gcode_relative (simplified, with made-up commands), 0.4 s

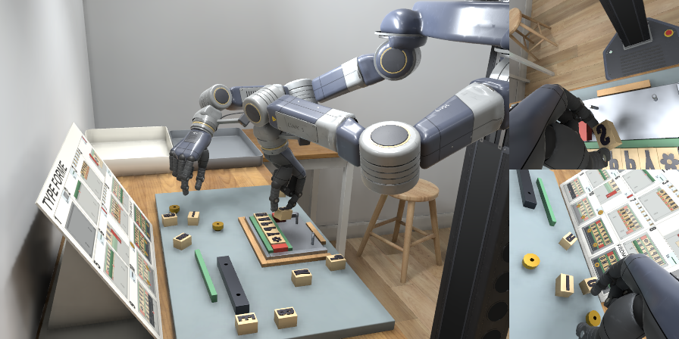R 625 -172 87, 9 11 -99, 64 76 14, 24, tips 15 20 124, 15 74 125, 7 43 74, -10 40 66, -21 39 60. L 444 -26 87, 27 12 -96, 87 40 29, 15, tips 15 -26 124, 15 -69 125, 6 -45 63, -10 -42 56, -22 -41 51. Base. Camera 756 858 518, -25 -90 -35, -97 26 3

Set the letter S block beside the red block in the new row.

T1 G91 G1 X-0.6 Y0.0 Z-0.8 A0.0 B0.0 C0.0 S23.8
T2 G91 G1 X-15.1 Y-26.6 Z-4.8 A0.6 B-1.3 C-21.0 S0.1
